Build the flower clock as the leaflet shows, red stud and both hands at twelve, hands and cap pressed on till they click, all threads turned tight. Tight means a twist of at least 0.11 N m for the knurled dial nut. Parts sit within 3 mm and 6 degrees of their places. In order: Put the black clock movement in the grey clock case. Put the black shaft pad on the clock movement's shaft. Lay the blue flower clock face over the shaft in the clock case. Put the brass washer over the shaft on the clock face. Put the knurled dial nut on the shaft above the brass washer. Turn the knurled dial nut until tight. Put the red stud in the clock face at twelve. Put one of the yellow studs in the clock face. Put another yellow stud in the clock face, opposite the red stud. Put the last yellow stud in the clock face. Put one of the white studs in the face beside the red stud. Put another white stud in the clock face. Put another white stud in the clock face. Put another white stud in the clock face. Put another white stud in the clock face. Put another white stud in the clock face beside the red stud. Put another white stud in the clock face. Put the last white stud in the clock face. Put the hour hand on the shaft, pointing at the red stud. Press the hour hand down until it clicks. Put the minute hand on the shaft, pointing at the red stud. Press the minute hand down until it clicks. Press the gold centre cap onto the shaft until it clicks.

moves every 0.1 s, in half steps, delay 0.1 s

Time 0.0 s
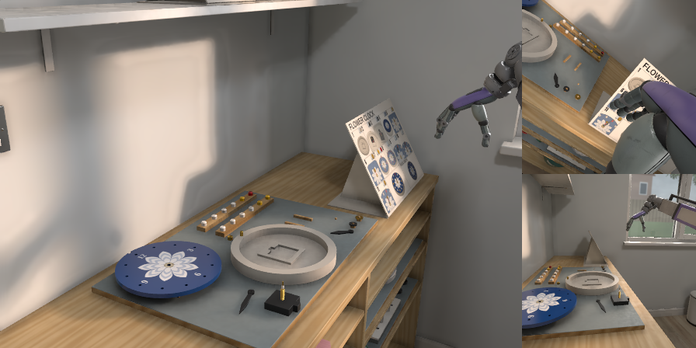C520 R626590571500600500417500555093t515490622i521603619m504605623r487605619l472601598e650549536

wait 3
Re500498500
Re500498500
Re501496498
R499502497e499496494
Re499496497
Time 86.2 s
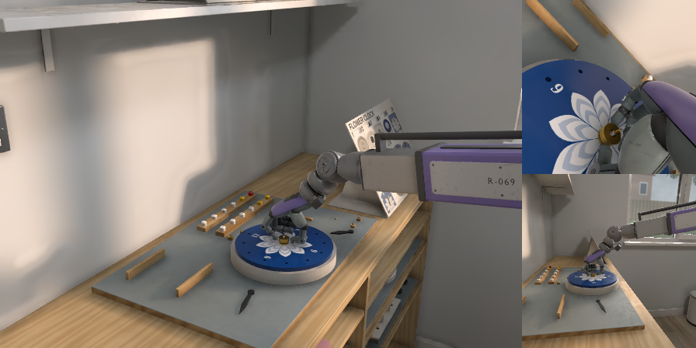C520 R517647540501600501403501526013t518525604i517571605m506536586r492532578l482532570e560591515

R499498502498386503500
R497496501497384501500
R497496501497384501500
R498498499497384501500
R499498497498384499500
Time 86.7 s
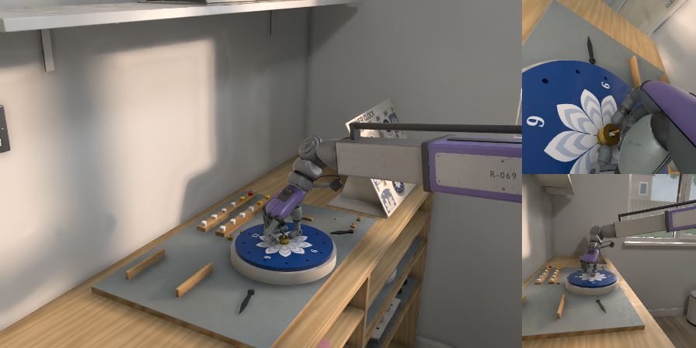C520 R516647540499600502428501430013t518525604i517571605m506536586r492532578l482532570e551591540

R499498497497386498500
R501496498497404498500
R500496500497448498500
hold
R501498498
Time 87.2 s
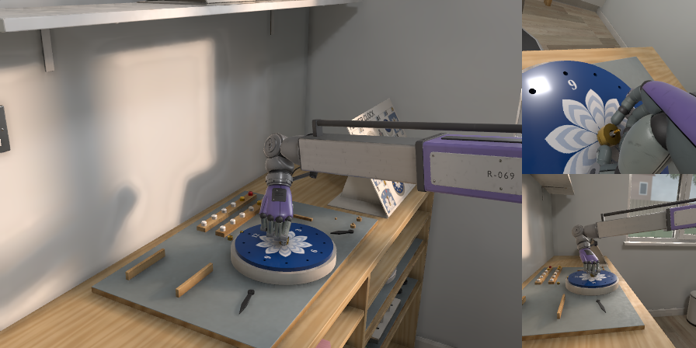C520 R516647540499600500494500400013t518525604i517571605m506536586r492532578l482532570e531592549

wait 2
Rt500501500i500499500
Rt500505500i501496500
hold
Ri500496500
Rt500502500i500496500
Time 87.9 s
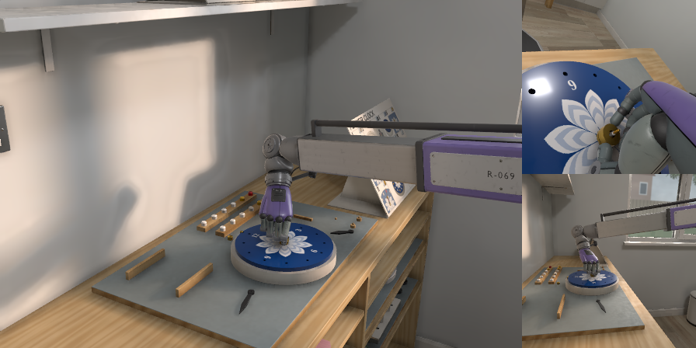C520 R516647539500600500494500400008t518529604i518568605m506536586r492532578l482532570e530592549

Rt500497500i499500500
Rt500500499i500498499m500500499r500499499
Rt500503498i501495498m500498496r500499496l501499497
R500498500502502501500t500505498i501494497l502499496
R500498500502520501500m500498496r500499496
R502498501500546500500t501505499i501494498m500498496r500499496l502500496
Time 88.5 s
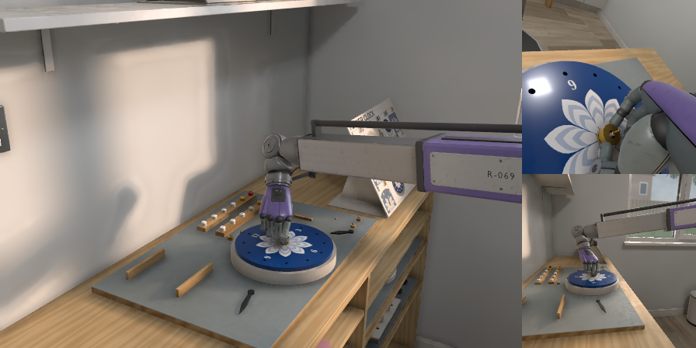C520 R515647539500600500493500400005t517529603i518565605m507535583r492531575l483531567e530592549

R504498501500578500500t501504499i501496499m500498496r500499496l501499496
R504498501500604500500i501495499m500499496r500499496l501499496
R504498501500618500500t500505498i501494497m500499496r500499496l501499496
R504498501501620503500m500499496r500499496
R504498501501620503500t500506498i501493497m500499496r500499496l500500498
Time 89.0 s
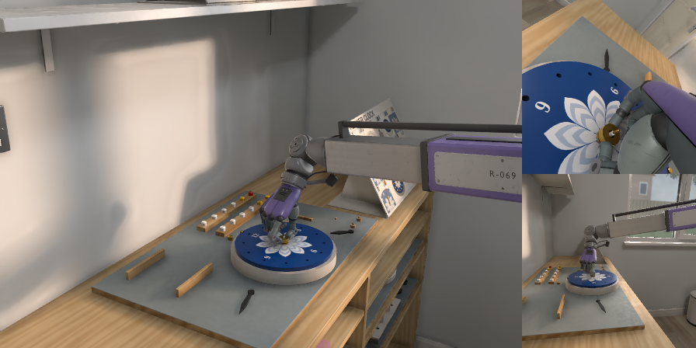C520 R516647540501600500429501430004t518530604i518565605m507532578r492529570l484530561e548592543

R506500499502620501500m500500496r500499496l500501498
R506500499502620501500r500500496
R506498499504622501500m500500497l500501499
R504498498504612501500
R504498498503602502500t500506497m500501498r499500497
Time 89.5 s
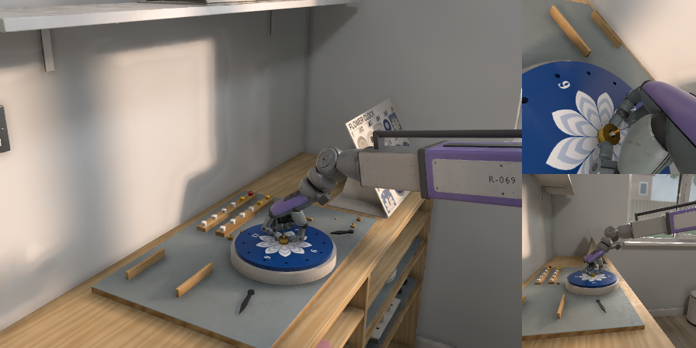C520 R516647540501600499405501530003t518530604i518565605m507532572r492529566l483531557e560591518

R502500497502598501500
R501500498503598499500
R501498498504600498500
R501498498504608498500
R501500498502618497500
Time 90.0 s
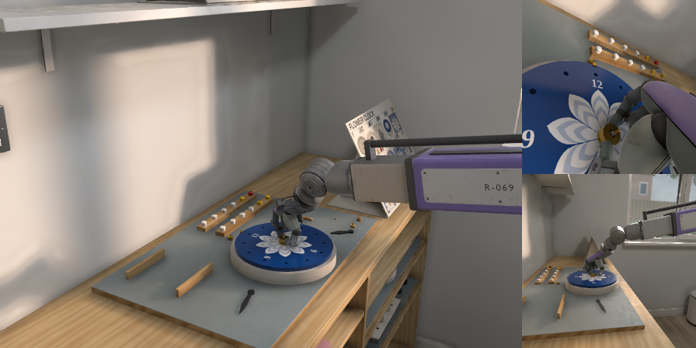C520 R517647539500600499464501593003t518530604i518565605m507533570r492529564l483531557e550591500

R501500498502622497500
R501498498502622497500
R501498498501622498500
R498500499499622497500
R500498500498622496500
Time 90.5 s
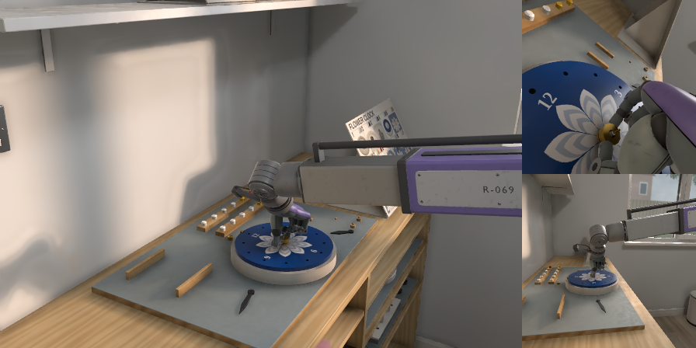C520 R517647539498600500564501577004t518530604i518565605m507533570r492529564l483531557e523591502

R500498500498612496500
R500498500498574496500
hold
hold
hold
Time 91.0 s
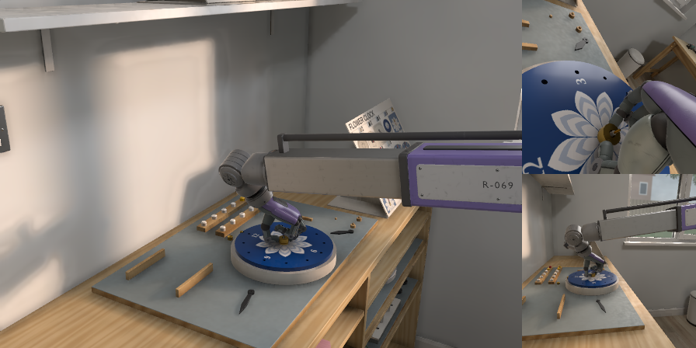C520 R516647539500600500599500512004t518530604i518565605m507533570r492529564l483531557e509592517

Rt500503499i500497499r500500499l501500500
Rt499500500i500500499r501500500l501500500
Rt500499500i500501500r499500500l500500501
Rr499500500l500500501
Rt500498500i500501500
Ri500501500
Rt500495500i500504500r500500499
Rt500496500
R503498499t500498500m500501507r500501506l501499504
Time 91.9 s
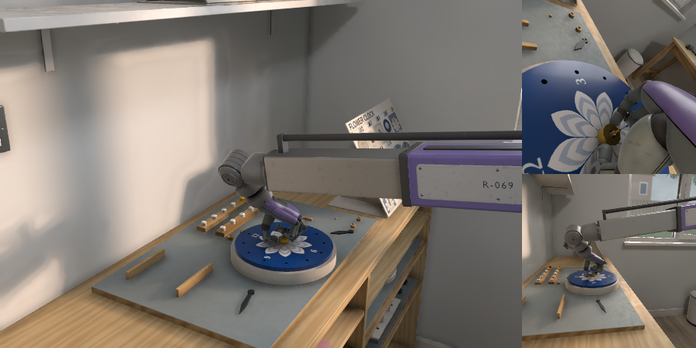C520 R516647539500600500599500512010t517526604i518569605m507533570r492529565l482531557e509592518

Rm500501511r500501507l500500504
R503498499500476500500i499500500m500502511r500501505l500501509
R504498501500432500500m500503508r500502507
R504498501502400501500m500502506r500502506l500502505
R504498501502388501500m500501503r500501503l500502504
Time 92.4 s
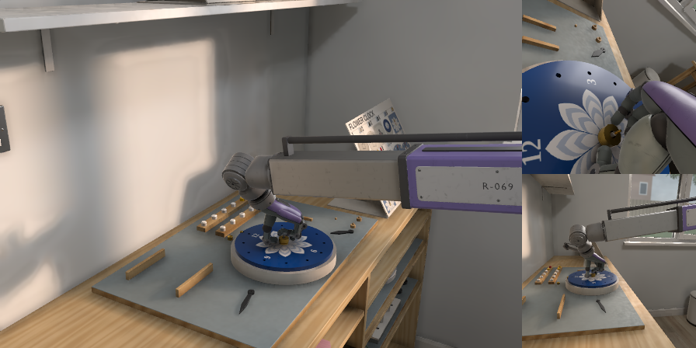C520 R516647539501600499591500541013t517525604i517571605m507535583r492530574l482531566e512592513

R504498501500384500500m499501502r500501502l500501504
R504498501500384500500m499501502
R504496501501384503500
R503496502501384503500m500500501
R503498502502388504500l500500501
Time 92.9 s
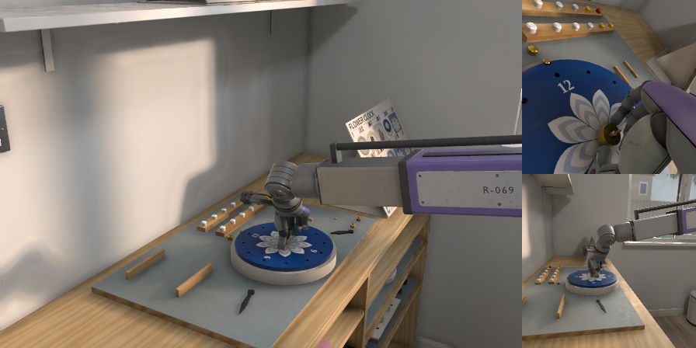C520 R517647539501600499512501599013t517525604i517571605m506536586r492532578l482532570e534591498

R502498501502390504500
R502498501501394503500
R502496504501400503500
R501496506501402503500
R499496504499398504500
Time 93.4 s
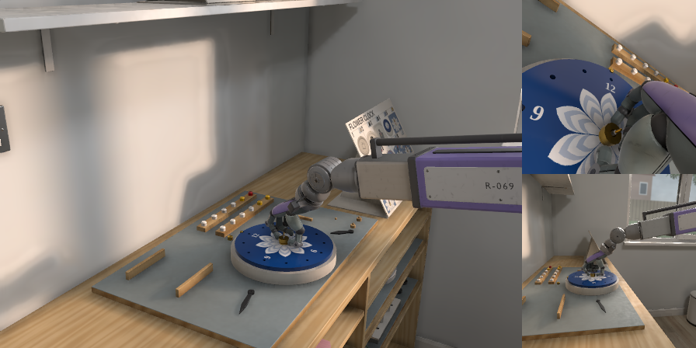C520 R517647539502600500426501567013t517525604i517571605m506536587r492532578l482532570e555591505

R499498502498394503500
R499498502498388503500
R499498502498386503500
R499496502497384501500
R497496501497386501500
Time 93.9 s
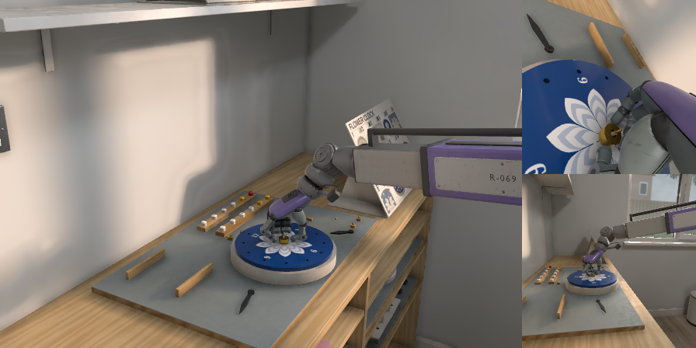C520 R516647540500600501403501477013t517525604i517571605m506536587r492532578l482532570e559591527

R497498501497384501500
R498498499497384501500
R499498497497384498500
R499498497497386498500
R500496500498422499500
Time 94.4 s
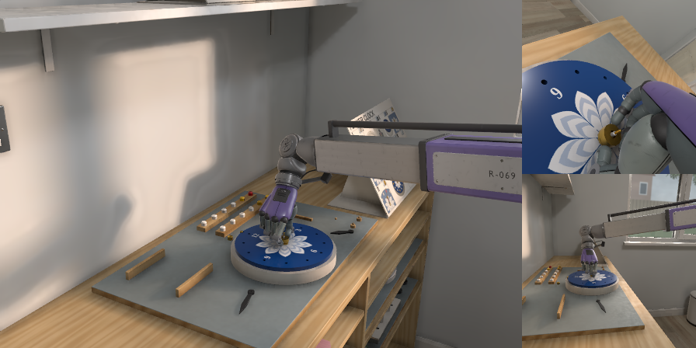C520 R516647539499600501469501405013t517525604i517571605m506536587r492532578l482532570e540592547

R500496500498466499500
hold
hold
Rt500501500i500499500
Rt500505500i501495500
R501498498500498500500
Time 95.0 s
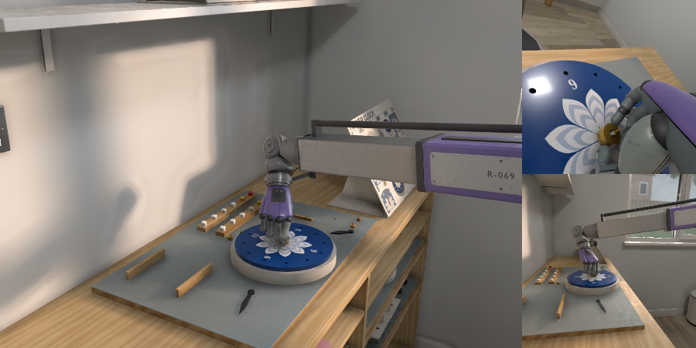C520 R515647539500600500494500400013t517525604i517571605m506536587r492532578l482532570e530592549

Rt500504500i501495500
Ri500495499
Rt500499499i500498499
Rt500502498i500496497m500499497r500499497l501500498
Rt500505497i501494496m500498496r500499496l501499496
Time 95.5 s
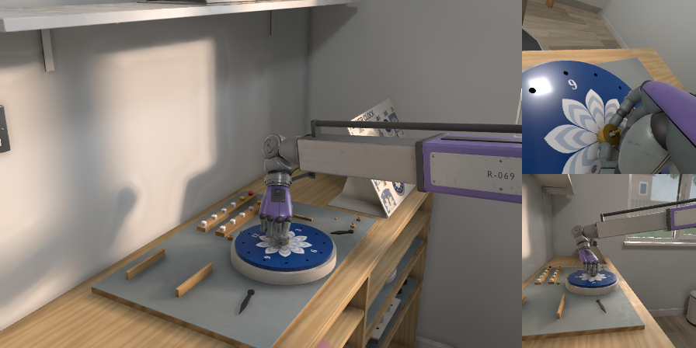C520 R515647539500600500495500400007t517528604i518565606m506536586r492532578l482532570e530592549

R503498499500502500500i501495497m500498496r500499496l502499496
R503496499500520500500t500506498i501493497m500498496r500499496l502499496
R502496501500544500500m500498496r500499496l502500496
R502498501500574500500t501506498m501499496r500499496l501499496
R503498502502600501500m501499496r500499496l501499496
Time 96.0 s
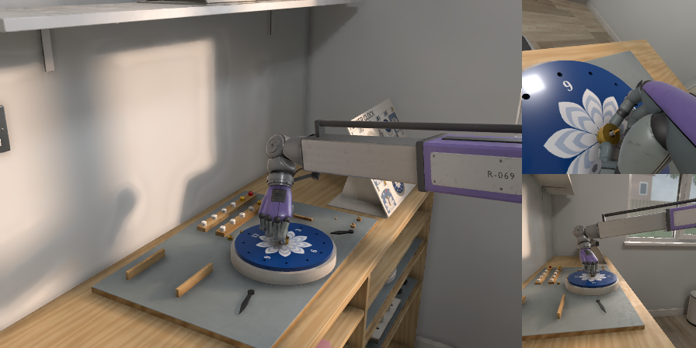C520 R515647539500600500480500402004t517529604i518564604m506533581r492530573l484531564e534592549

R504498501502616501500m500499496r500499496l500499496
R504498501501622503500i501494498m500499496r500499496
R506498499501622503500m500499496r500499496
R506498499501622503500m500500496r500500496l500501499
R506498499502622501500
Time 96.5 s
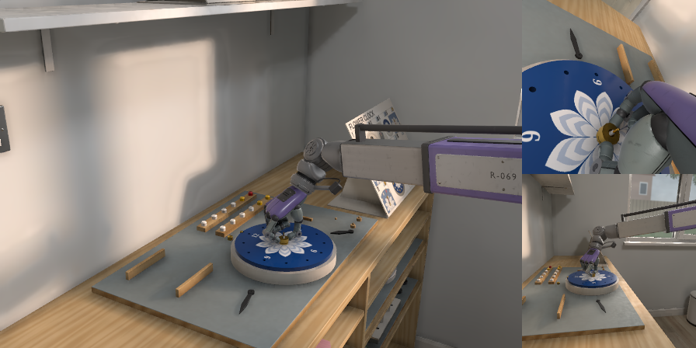C520 R516647540501600500407501464003t517530604i518565605m507532574r492529567l483530559e555591534

R504500498502620501500
R505498496503612502500i501493497m500501498r499500497l501501499
R502498497504604501500
R502498497503598499500
R502498497503600499500
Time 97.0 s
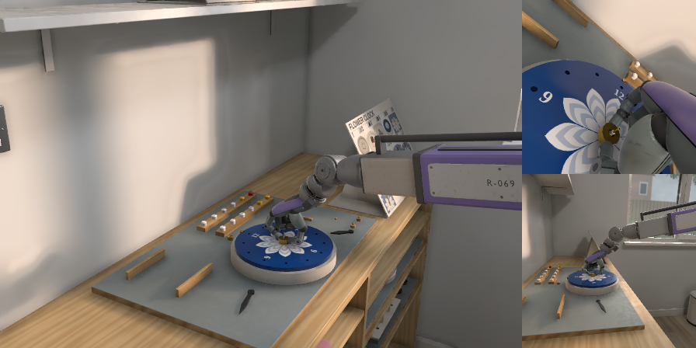C520 R517647540501600499420501561003t517530604i518565605m507533571r492529565l483531556e558591509

R502500497503600499500
R499498497503608499500
R499498497504616498500
R498498499502622497500
R500498500502622497500
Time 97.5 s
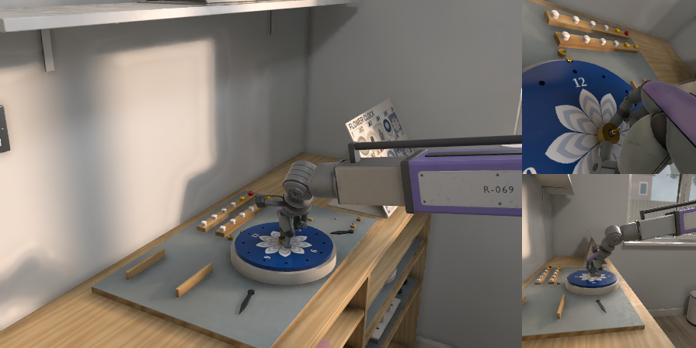C520 R517647539499600499502501600003t517530604i518565605m507533570r492529564l483531556e540591498

R500500500501622498500
R498500499499622497500
R498498499499622497500
R498498499498616496500
R500498500498578496500
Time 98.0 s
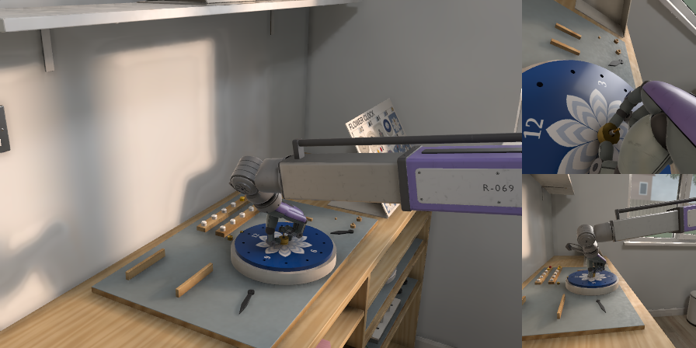C520 R516647539499600501589501545003t517530604i518565605m507533570r492529564l483531556e515592509

hold
R502498501498506499500
hold
hold
R503498499i501494498l500500501
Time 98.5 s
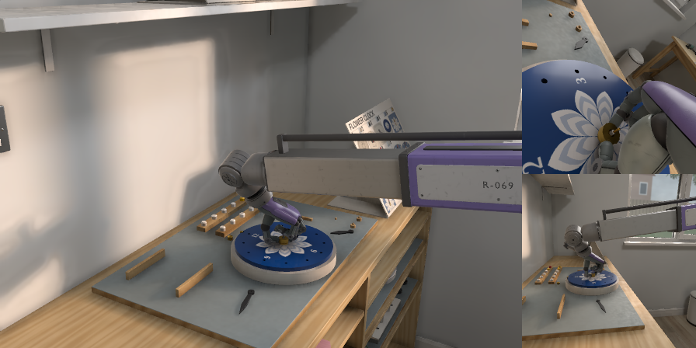C520 R516647539500600500599500512003t517530604i518565605m507533570r492529564l483531556e509592518

Rt500502499i500498499r500500499
Rt500499500i500501500r501500500l501500500
Rr501500500l501500500
Rt500499500r499500500
Rt500499500i500501500r499500500
Rt500497500i500502500
Rt499495501i499504500
Rt499496500m500500503r500500502l500500502
Rt500499500m500501508r500500503l499500505
R502498501500498500500m500502509r500502509l499500510
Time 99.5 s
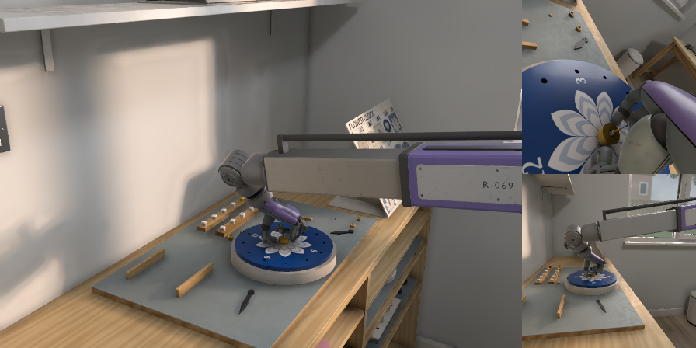C520 R516647539500600500599500512012t516524605i517570605m507533572r492529566l483531557e509592518

R504498501500464500500m499502509l500500506
R504498501500420500500m499502508r499501506l500501508
R506498499502392501500m500501503r499501505l500501506
R504498501502384501500m500501503r500501503
R504498501502382501500m500501503r500501502
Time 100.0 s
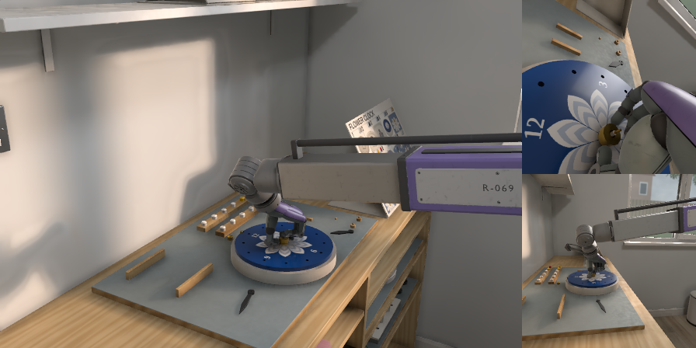C520 R516647539500600499577500564013t517525604i517571605m506535583r491531577l482531568e516592507

R504498501502384501500l500501502
R504496501502386501500
R502496501501384503500
R503498502501386503500
R503498502501392503500
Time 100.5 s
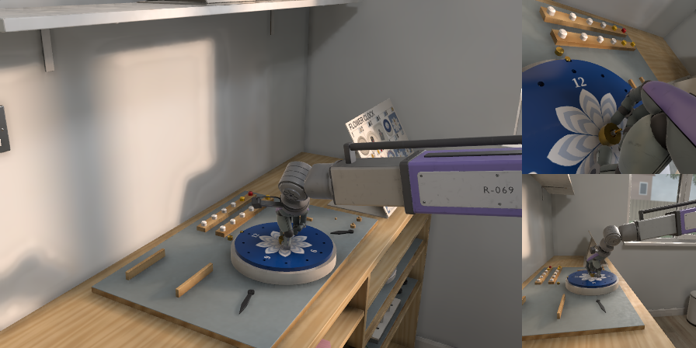C520 R516647539501600499485501599013t517525604i517571605m506536586r491532578l482532570e541591498

R502498501501398503500
R501496503501402503500
R499496504501400503500
R499496504499396504500
R499498504498392503500
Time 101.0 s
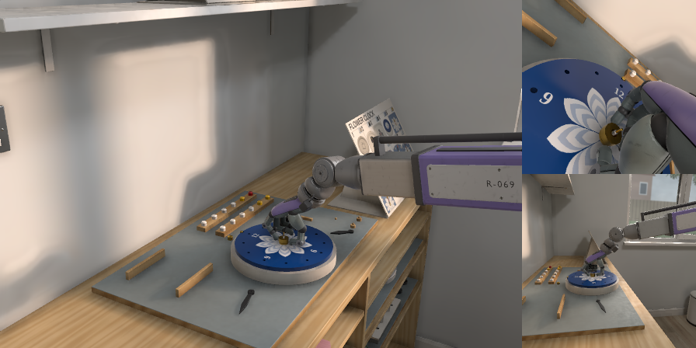C520 R516647540502600501413501549013t517525604i517571605m506536586r491532578l482532570e558591509

R499498502498388503500
R497498501498386503500
R497496501497384501500
R499496502497384501500
R500498500497384501500
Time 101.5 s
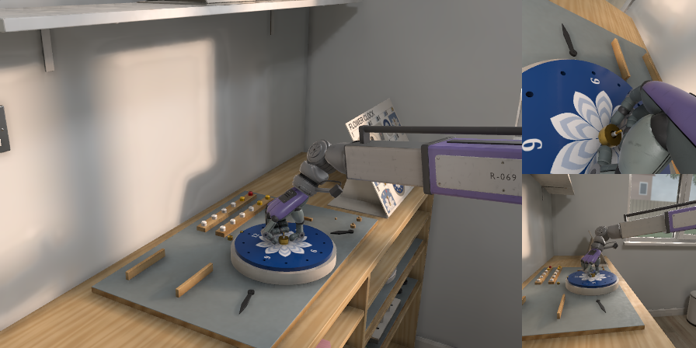C520 R516647540501600501412501452013t517525604i517571605m506536586r491532578l482532570e555592534

R499498497497382501500
R499498497498384499500
R498498499498394499500
R498496499497434498500
hold
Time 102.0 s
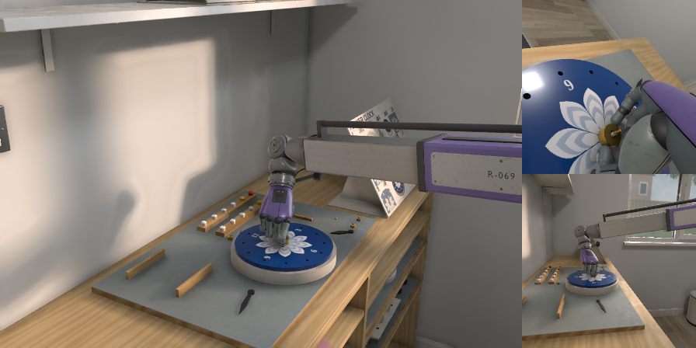C520 R515647539499600501490500401013t517525604i517571605m506536586r491532578l482532570e533592548

hold
hold
Rt500502500i500498500
Rt501505500i501495500
hold
Ri500495499
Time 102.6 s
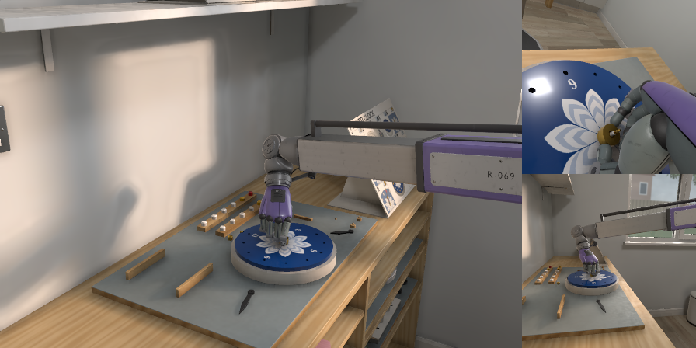C520 R515647539500600500494500400009t517528605i518568605m506536586r491532578l482532570e530592549

Ri501495499
Rt500498499i500499499
Rt500500499i501498499r500499498l501500500
Rt500503498i501496498m500499496r500499496l501499497
R503498499502504501500t500505498i501494497m500498496l502499496
R502498501502524501500m500498496r500499496l502499496
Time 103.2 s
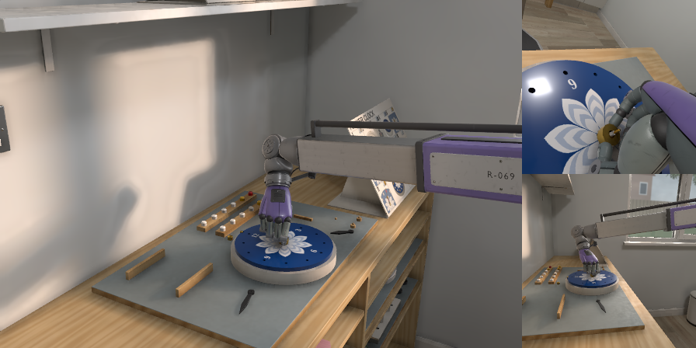C520 R515647539500600500494500400006t518529604i519564605m506536585r491531577l482532569e530593549

R502498501500552500500t500506498i501492497m500498496r500499496l502500496
R503498502500584500500m500499496r500499496l501499496
R504498501500606500500m500499496r500499496l501499496
R504498501499618502500m500499496r500499496l501499496
R504500501501622503500m500499496r500499496
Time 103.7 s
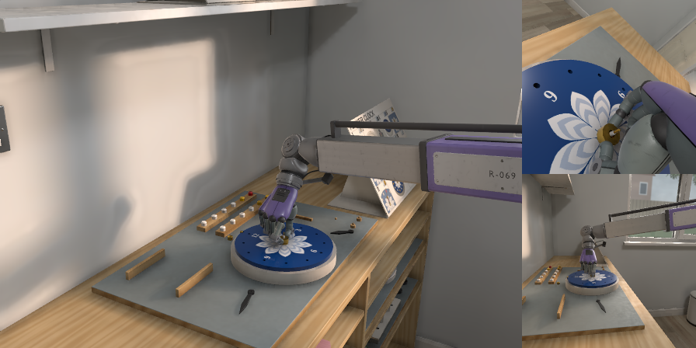C520 R515647540501600500443501418003t517530604i518564605m506533579r492530572l483530562e543592545

R504500501502620501500m500499496r500499496l500500498
R506500499502622501500m501499496r500499496l500501498
R506500499502622501500
R506500499503618502500m500500497r500500496l500501499
R504500498504608501500
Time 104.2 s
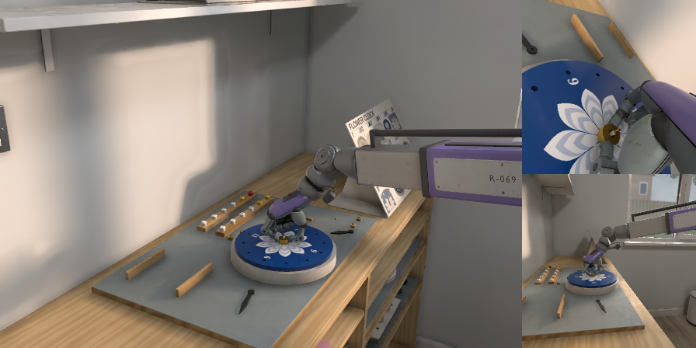C520 R516647540501600499401501513002t517530604i518564605m507532573r492528567l483531558e560591522

R502500497504602501500
R501500498503598499500
R501500498503598499500
R501500498503602499500
R499500497503610499500
